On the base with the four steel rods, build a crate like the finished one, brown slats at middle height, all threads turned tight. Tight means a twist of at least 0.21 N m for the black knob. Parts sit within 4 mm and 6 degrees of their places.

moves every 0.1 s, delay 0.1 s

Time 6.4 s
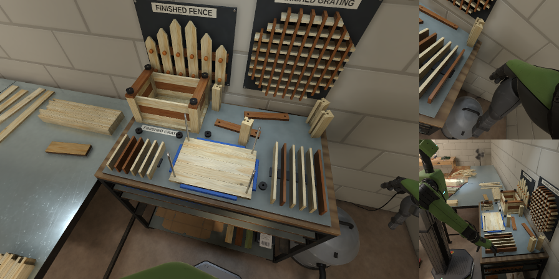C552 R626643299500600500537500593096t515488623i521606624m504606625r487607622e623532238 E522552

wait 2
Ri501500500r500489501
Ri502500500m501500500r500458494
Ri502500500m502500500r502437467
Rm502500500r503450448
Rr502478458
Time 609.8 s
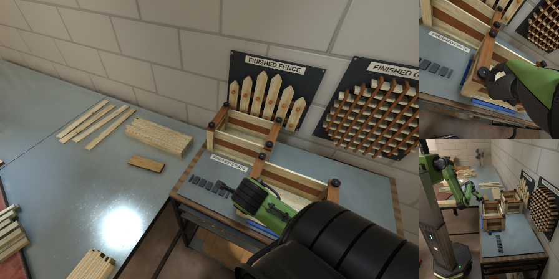C547 R534666323490599489562515577000t533578594i528612620m506540564r490538558e584627266 E465547

R501500493
hold
R499500500500500500500
hold
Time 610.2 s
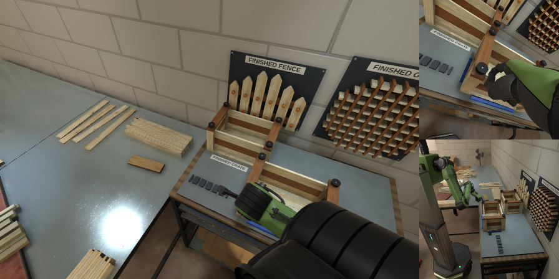C547 R534665321489599489561515578000t533578594i528610621m506540564r490538558e585627265 E465547

hold
R500497500500501500500
R499494500500502500500
R498489501500504499500
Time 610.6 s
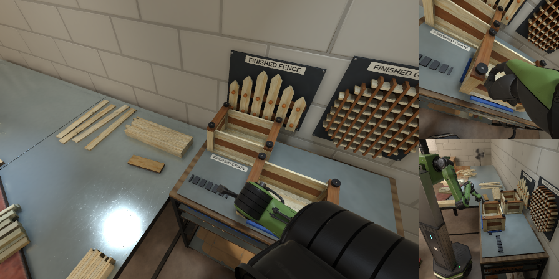C547 R534664321489599489562515577000t533578594i528610621m506540564r490538558e584627266 E465547

R497485501500505499500
R498484501502502500500
R500485500503499500500
R502491499
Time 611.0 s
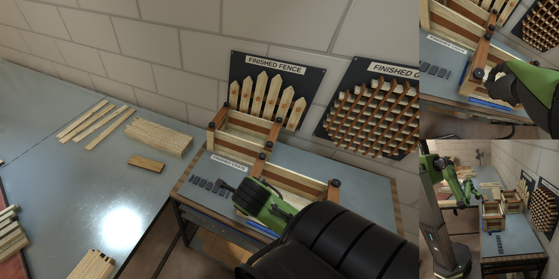C547 R534659322489599492564513575000t533578594i528610621m506540564r490538558e583628268 E465547

R501497499
R500500500500500500500
R499500500
hold
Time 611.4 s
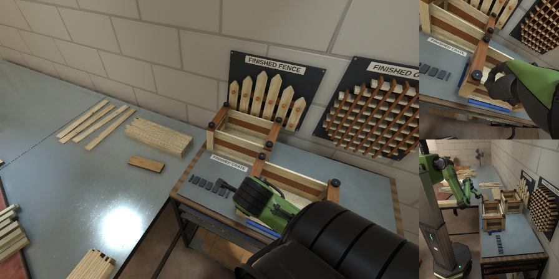C547 R534657322490599493564512576000t533578594i528610621m506540564r490538558e584627269 E465547

Rt500493508i500499501m500499504
Rt497472523i498498502m500500522r500500501
Rt490438531i496497503m500526552r500501504
Rt487425521i496496502m500559554r500501505
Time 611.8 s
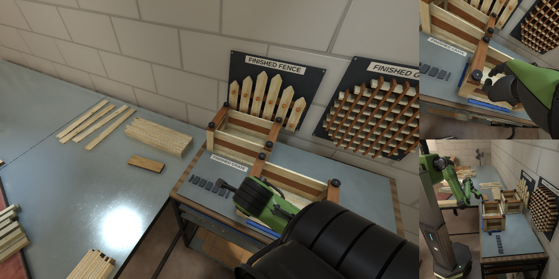C547 R534657322490599493564512576008t530551618i526609623m505540591r490538560e584627269 E465547

Rt486439506m501558535r500501505
Rt490465497r500502504
Rt495485496m501519500
Rt498494498
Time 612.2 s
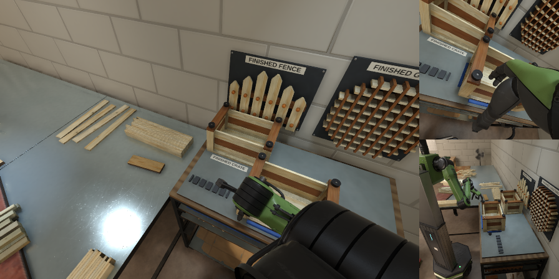C547 R534657321490599493564512576096t516490624i524605624m506600626r490540566e584627269 E465547

hold
hold
hold
R501501504501496499500t500504501i500497501m500498500
R503501507502492498500t500516502i500485502m500490500
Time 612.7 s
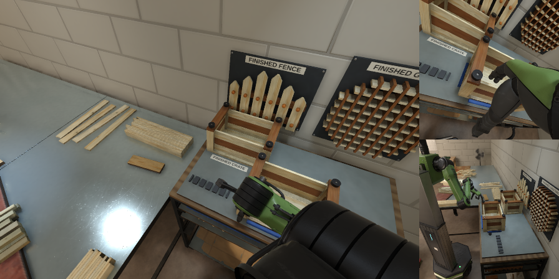C547 R534657322490599493564512576096t515488623i524605624m507606625r490540566e584627269 E465547

R503501508502490497500t500517501i500484501m500488500
R503501509502490498500t500514500i500487500m500488500
R503502510503488497500t500511500i500489500m500488500
R503502511503485496500t500508500i500489500m500488500
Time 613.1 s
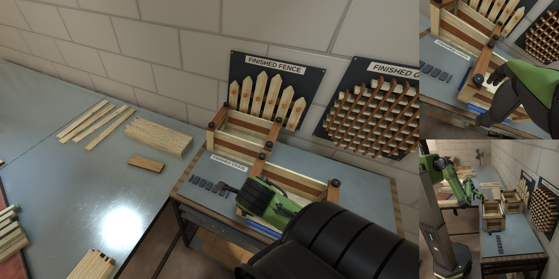C547 R535658325495600495552507585069t515506624i524588625m506593625r490540566e589622271 E465547

R502501512503484496500t500508500i500495500m500488500
R502501512503484496500i500496500m500495500
R502502511503483496500i500498500m500495500
R501502510503483495500t500503500i500497500m500499500
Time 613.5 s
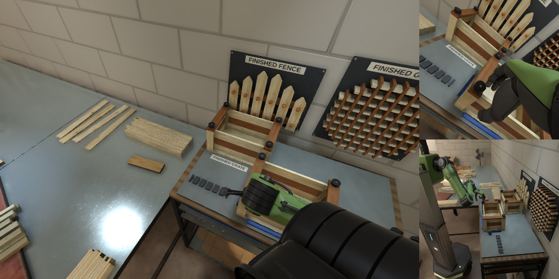C547 R537659331502600499531500595051t515515624i524580625m506581625r490540566e596616274 E465547

R500501509503483495500t500501500i500499500m500498500
R500501508503483496500t500504500i500497500m500498500
R499501508503484496500t500499500i500501500m500499500
R499502507502484495500t500499500i500501500
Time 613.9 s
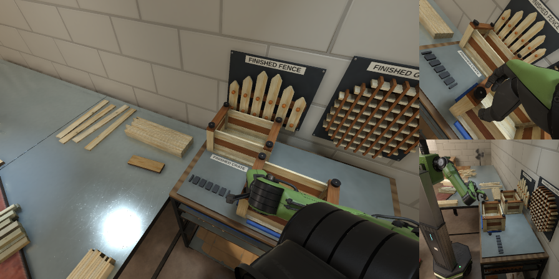C547 R537659335509600505505495600045t515517624i524577625m506578625r490540566e601608278 E465547

R498502507502483495500i500501500
R498501506502483496500
R498501504502485496500
R498502503501487496500
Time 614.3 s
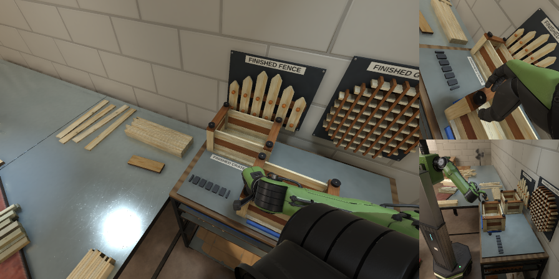C547 R537660338513599510483493598047t515516624i524578625m506578625r490540566e603603281 E465547

R498501503501488497500
R498501502501489498500
R498501501501490498500
R498501501501492498500
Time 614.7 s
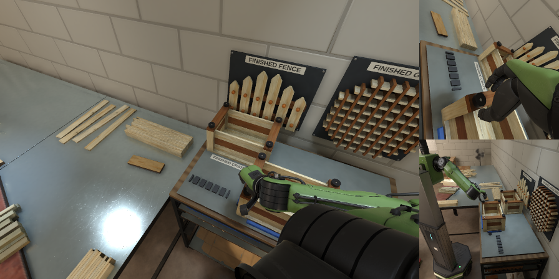C547 R536661339516598515463492593047t515516624i524578625m506578625r490540566e606597284 E465547

R499501500500495499500
R499500500
hold
R499500500500500500500
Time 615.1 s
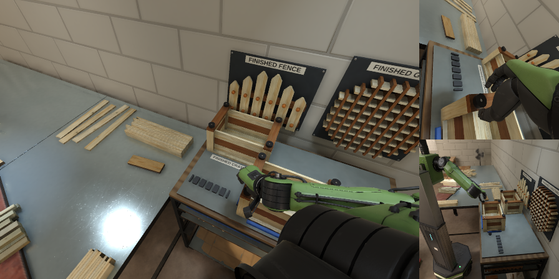C547 R536661339516597516457492590047t515516624i524578625m506578625r490540566e606595285 E465547

R500500500
hold
hold
R501499501500497499500
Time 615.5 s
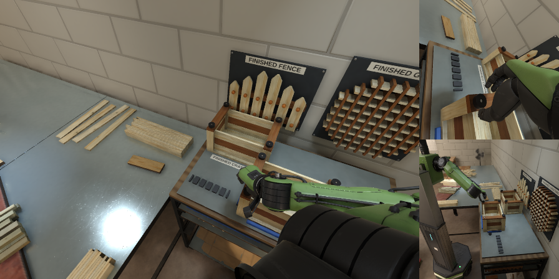C547 R536661339516597516457492590047t515516624i524578625m506578625r490540566e606595285 E465547

R502499503501494497500
R503499504500491496500
R503499503500489496500
R502499502499486495500
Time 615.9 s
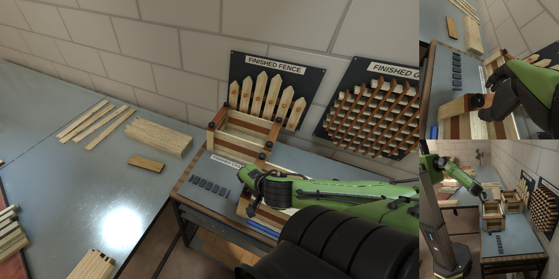C547 R537661340518597518450493586047t515516624i524578625m506578625r490540566e607590290 E465547

R501500502498485495500
R499501500497484495500
R497502498496484495500
R496502497496486496500
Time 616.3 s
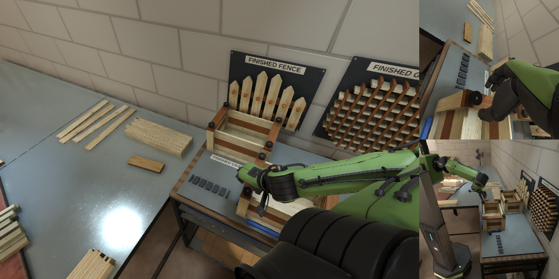C547 R537661341522596520430501571047t515516624i524578625m506578625r490540566e604571306 E465547

R497502496496489496500
R498503497496492498500
R498504498496494499500
R499504499497497501500
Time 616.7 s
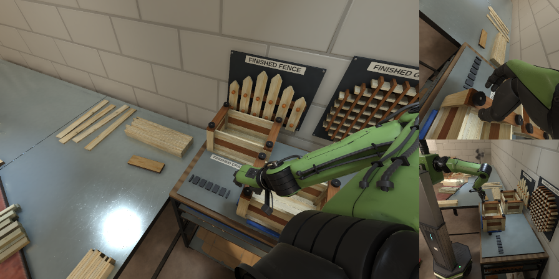C547 R536662340523596518420508559047t515516624i524578625m506578625r490540566e599563315 E465547

R500505499497499503500
R501505500498500504500
R501505500498500504500
R500505500498500504500
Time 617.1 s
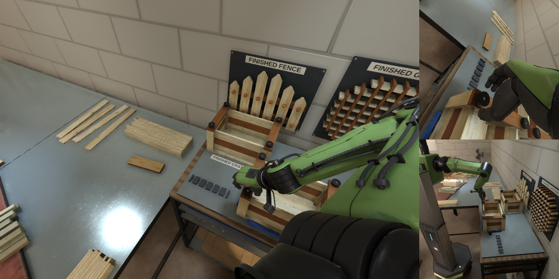C547 R536664339520597515419507558047t515516624i524578625m506578625r490540566e600564314 E465547

R500505500498500504500
R500505500499500503500
R501504500500500503500
hold
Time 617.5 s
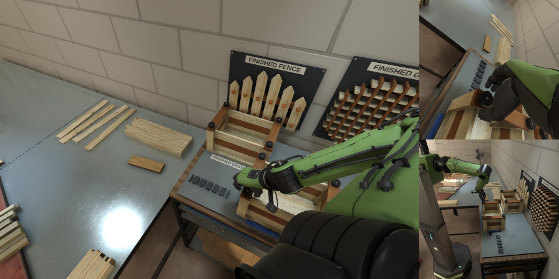C547 R536666339514598513418505557047t515516624i524578625m506578625r490540566e602566311 E465547

hold
hold
Rt500504500i500496500m500496500
Rt500505500i500495500m500495500
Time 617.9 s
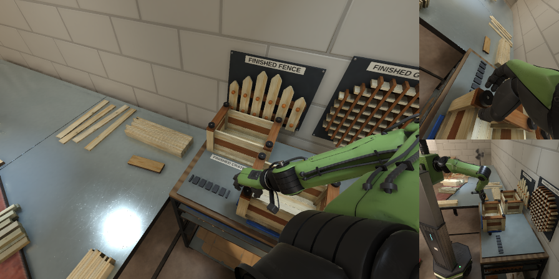C547 R536667339513598513418503557047t515516624i524578625m506578625r490540566e603568309 E465547

R500500500i500495500m500495500
Rt500504500i500495500m500495500
Rt500504500i500495500m500495500
Rt500504500i500495500m500495500
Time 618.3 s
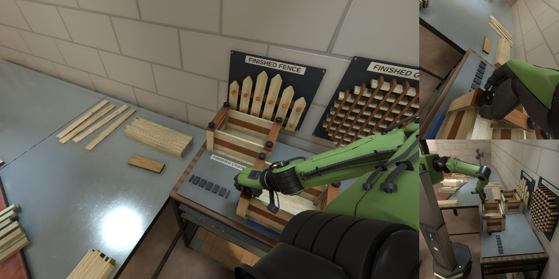C547 R536667339513598513418503557035t515521624i524571625m506571625r490540566e603568309 E465547

Rt500504500i500495500m500495500
Rt500504500i500495500m500495500
Rt500504500i500499500m500495500
Rt500506499i499496499m500496499
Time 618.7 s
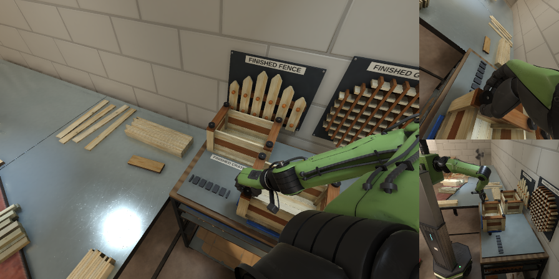C547 R536667339513598513418503557026t515525625i524567626m506566626r490540566e603568309 E465547

Rt502522493i498488496m499490495r500500498
Rt503535486i497481494m499483492r500500497
Rm499483492
R500500500499503501500t503534486i497481494m499482492r500500497
R500500501498506502500t503535485i498480493m499481491r500500497
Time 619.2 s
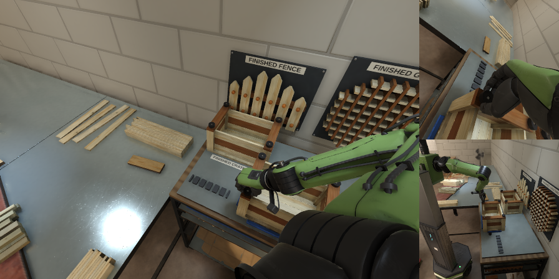C547 R536667339512598513418503558022t515528624i523565625m506565625r490540563e603568309 E465547

R501500501497511504500
R501500502496516505500t504536484r500500497
R501499501496518506500t503533486i496482493m501483492
R501499501496518507500t504529488i496484494m501486494r500501497
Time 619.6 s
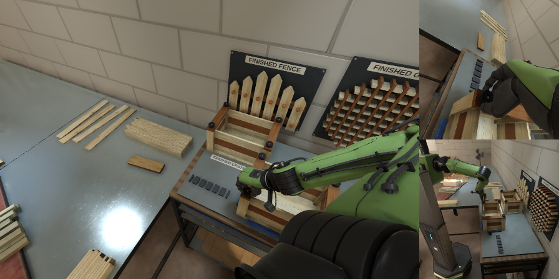C547 R536667340508600506430501572021t514528624i526564625m504563625r490541559e603569308 E465547

R501500501496518507500t504527490i496485495m501487495
R501499501497518507500r500501498
R501499500497518507500r500501499
R501500500498518507500
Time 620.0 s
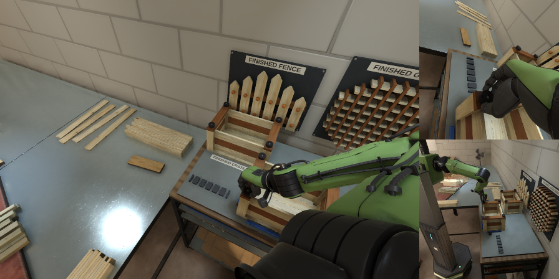C547 R536667340498600499452500588021t514528624i525565626m505564625r490542557e605572304 E465547

R501500500498518507500i496483494r499501499
R501500500499518507500
R501500500500518506500t504527490
R501500500501518505500
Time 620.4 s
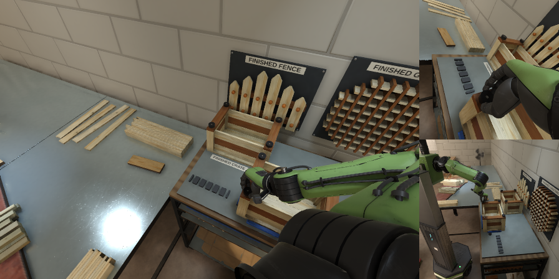C547 R537667340488599499477498597021t514528624i525565626m505564625r489543556e608580296 E465547

R501500500502518503500t504528490
R500500501503518500500m500488495
R501499503503515496500t504532487i495481492m500486494
R502499506502512493500t504536484i495479491m500485493
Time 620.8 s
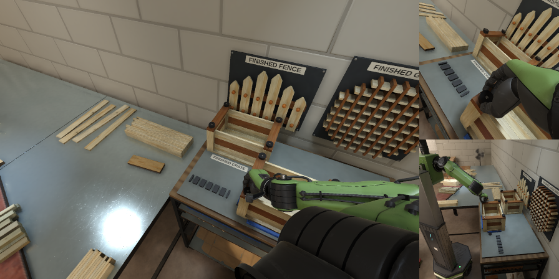C547 R537667340486599506503495600021t516528624i525565626m505563625r489543556e607597283 E465547

R501499506500510492500t504539482i495477490m500483492
R500500505498510492500
R499500503496512493500t502540482i497477491
R498499501494515496500m500485493
